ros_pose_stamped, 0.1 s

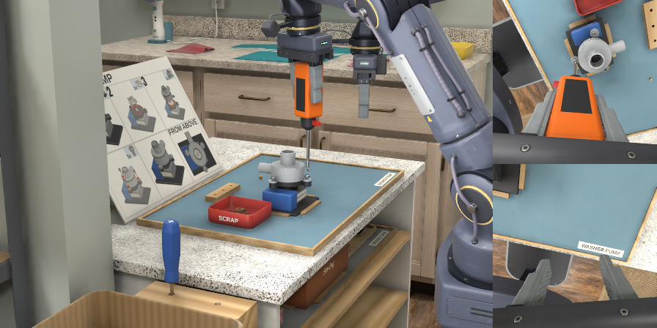R 413 -172 181, -1 0 -100, 32 -95 0, 56. L 462 21 242, -4 -8 -100, 90 -43 0, 42. Base. Camera -157 1469 546, 44 -85 -27, -89 -46 -1
right_pose: {position: {x: 0.4127, y: -0.1716, z: 0.1808}, orientation: {x: -0.987, y: -0.160, z: 0.003, w: 0.002}}
right_gripper: {position: 0.0558}
left_pose: {position: {x: 0.4619, y: 0.0207, z: 0.2419}, orientation: {x: 0.844, y: 0.535, z: -0.039, w: 0.024}}
left_gripper: {position: 0.0419}
base: {forward: 0.0000, left: 0.0000, turn_left: 0.000}

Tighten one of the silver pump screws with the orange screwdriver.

right_pose: {position: {x: 0.4124, y: -0.1711, z: 0.1809}, orientation: {x: -0.987, y: -0.160, z: 0.003, w: 0.002}}
left_pose: {position: {x: 0.4625, y: 0.0219, z: 0.2432}, orientation: {x: 0.843, y: 0.535, z: -0.039, w: 0.024}}
left_gripper: {position: 0.0322}
